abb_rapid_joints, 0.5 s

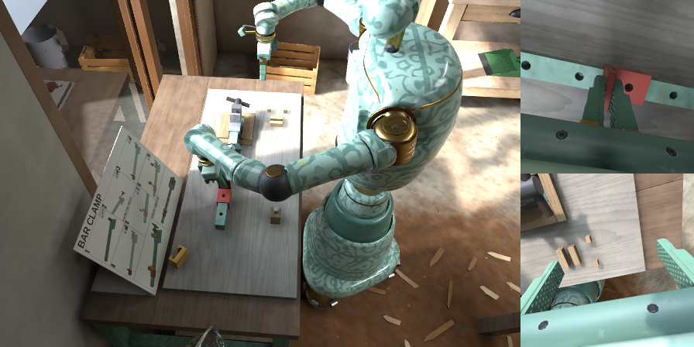R joints 86 63 -78 117 -132 116 15, 421 -296 197, 1 0 -100, -1 -100 0, 110. L joints 87 28 -94 71 -121 111 7, 514 189 106, -26 0 -97, 0 100 0, 8. Torso joints 355. Base. Camera 339 975 1171, 5 -62 -79, -100 -8 0
T_ROB_R: MoveAbsJ [86.0,63.5,-77.8,117.1,-131.7,115.8,14.9], vmax, fine, tool0;
T_ROB_R: g_MoveTo 109.6;
T_ROB_L: MoveAbsJ [87.2,28.2,-93.5,71.3,-120.8,111.3,6.9], vmax, fine, tool0;
T_ROB_L: g_MoveTo 7.9;
Set_torso [355.5];
Set_base [0.0,0.0,0.0];

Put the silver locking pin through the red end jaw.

T_ROB_R: MoveAbsJ [86.0,63.5,-77.8,117.2,-131.7,115.8,14.9], vmax, fine, tool0;
T_ROB_L: MoveAbsJ [88.2,28.1,-93.8,71.7,-120.8,112.3,6.9], vmax, fine, tool0;
T_ROB_L: g_MoveTo 24.9;
Set_base [0.0,0.2,0.0];
